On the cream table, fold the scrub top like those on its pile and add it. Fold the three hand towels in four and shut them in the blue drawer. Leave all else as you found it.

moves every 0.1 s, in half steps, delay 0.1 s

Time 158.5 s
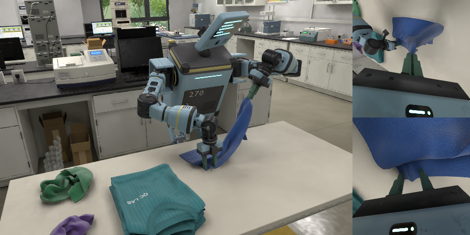C522 R534681531500600500590500543038e463610559 L588609575453587482581550532003e662588639

hold
R498508501500500500492
hold
R498508501503500501492
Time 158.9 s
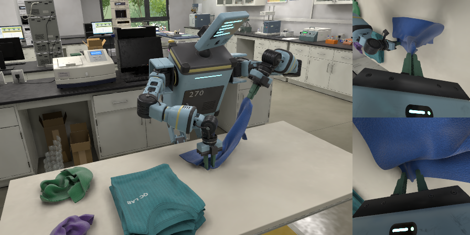C522 R534681532500600499590500543023e463610559 L588609575453587482581550532003e662588639

hold
R498508501500498500493
hold
R498508501500500500497
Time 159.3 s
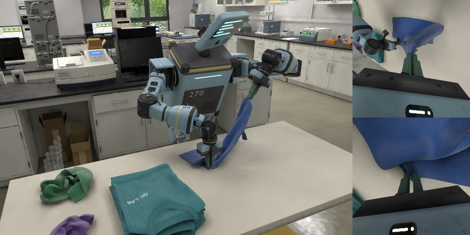C522 R534681532500600500590500543009e463610559 L588609575453587482581550532003e662588639

hold
R500508500500500500497
hold
hold
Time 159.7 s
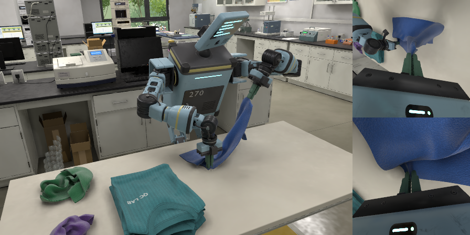C522 R534681531500600500590500543004e463610559 L588609575453587482581550532003e662588639

hold
hold
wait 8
R498492501497498499500 L506498498497502497500
R498476501493498499500 L512496497491506495500
